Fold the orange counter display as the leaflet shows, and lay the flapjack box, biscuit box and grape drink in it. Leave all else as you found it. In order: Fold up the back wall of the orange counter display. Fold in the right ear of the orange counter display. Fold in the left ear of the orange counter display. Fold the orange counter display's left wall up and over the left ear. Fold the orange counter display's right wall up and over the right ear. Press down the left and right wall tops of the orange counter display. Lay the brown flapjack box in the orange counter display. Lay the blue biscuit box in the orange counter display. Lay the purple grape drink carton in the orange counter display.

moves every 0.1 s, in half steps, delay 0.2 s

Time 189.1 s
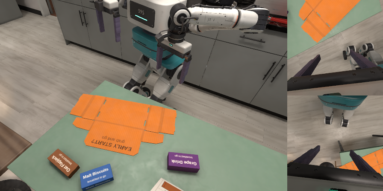C545 R458603453500600500568500427128e417560511 L531624402500600500432500574128e606564412

hold
B500500504
B500500515
B500500530
R502500499 L502500501 B500500543
B500500554
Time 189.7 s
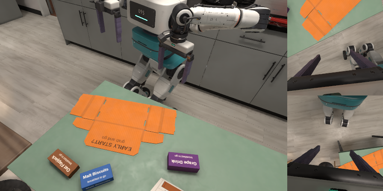C545 R460603451500600500570500429128e417560509 L535624402500600500430500571128e608564414

L502500501 B500500563
B500500568
B500500570
B500500569
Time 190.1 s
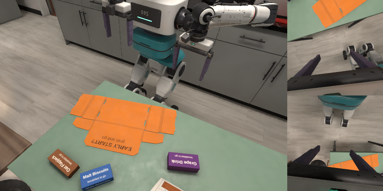C545 R473603441500600500582500442128e420560492 L556624406500600500418500558128e624564428

B500500564
B500500556
R500500500 B500500545
B500500533
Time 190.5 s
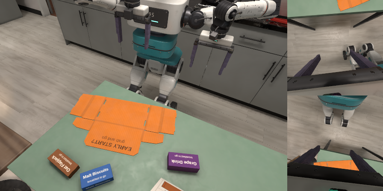C545 R490603432499600500592500460128e428560471 L578624415500600500408500540128e641564452

B500500519
R498500499 B502500509
L499500498 B510500511
R498500499 B524500525
